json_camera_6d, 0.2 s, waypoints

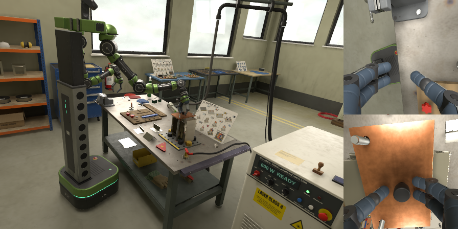R 99 -16 1785, -9 93 35, -59 -33 73, 36, tips 0 -27 146, 12 26 146, -12 26 146. L -606 -256 2270, -35 91 22, 84 20 51, 30, tips 0 24 146, 12 -23 147, -12 -23 147. Base. Camera 1617, 10 -93 -36
{"right": {"position": [0.099, -0.016, 1.785], "rotation": [-0.800, 0.141, -0.583, -0.593, -0.334, 0.733], "gripper": 0.036, "thumb": [0.000, -0.027, 0.146], "index": [0.012, 0.026, 0.146], "middle": [-0.012, 0.026, 0.146]}, "left": {"position": [-0.606, -0.256, 2.270], "rotation": [-0.420, -0.369, 0.829, 0.835, 0.200, 0.512], "gripper": 0.030, "thumb": [0.000, 0.024, 0.146], "index": [0.012, -0.023, 0.147], "middle": [-0.012, -0.023, 0.147]}, "base": [0.000, 0.000, 0.000]}

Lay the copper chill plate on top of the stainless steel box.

{"right": {"position": [0.097, -0.049, 1.784], "rotation": [-0.800, 0.140, -0.583, -0.593, -0.335, 0.732], "gripper": 0.036, "thumb": [0.000, -0.027, 0.146], "index": [0.012, 0.026, 0.147], "middle": [-0.012, 0.027, 0.147]}, "left": {"position": [-0.605, -0.256, 2.270], "rotation": [-0.420, -0.368, 0.829, 0.836, 0.200, 0.512], "gripper": 0.030, "thumb": [0.000, 0.024, 0.146], "index": [0.012, -0.023, 0.147], "middle": [-0.012, -0.023, 0.146]}, "base": [0.000, 0.000, 0.000]}
